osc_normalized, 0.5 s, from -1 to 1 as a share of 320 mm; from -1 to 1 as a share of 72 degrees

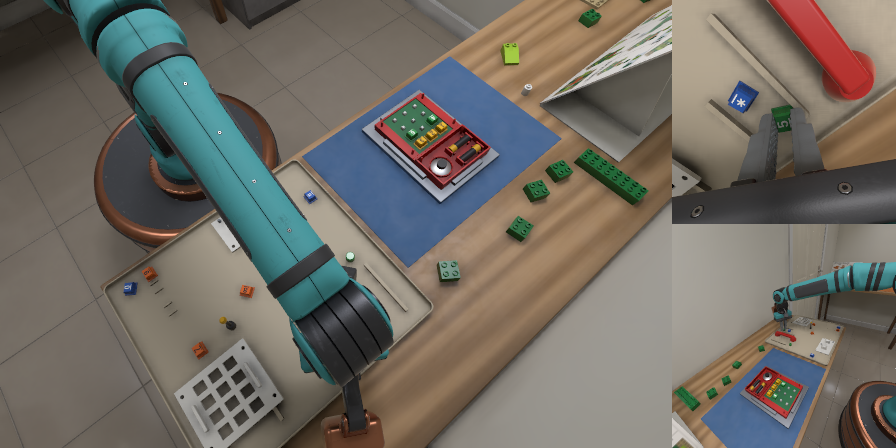R 799 -224 25, -1 0 -100, 70 71 -1, 14. Camera 846 -274 646, -27 33 -91, 81 59 -3

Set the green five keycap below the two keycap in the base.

[-0.033, 0.119, 0.161, 0.002, -0.003, 0.145, 1.00]
